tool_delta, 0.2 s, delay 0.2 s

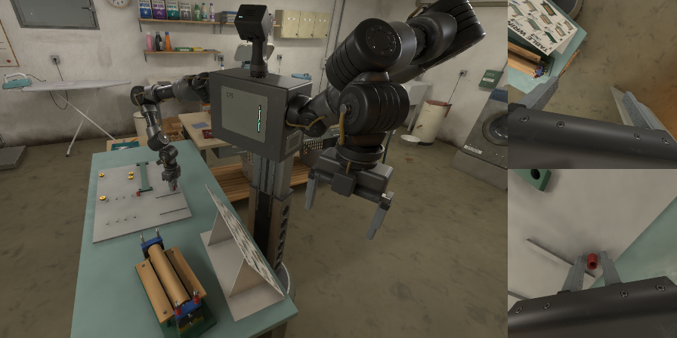R -405 817 1115, 0 100 0, 27 0 96, 28. L 175 312 353, 0 100 0, 79 0 -61, 110. Base. Camera 1668, 2 52 85, 100 -5 0

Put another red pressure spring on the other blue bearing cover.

R500500500500500501479 L500500500
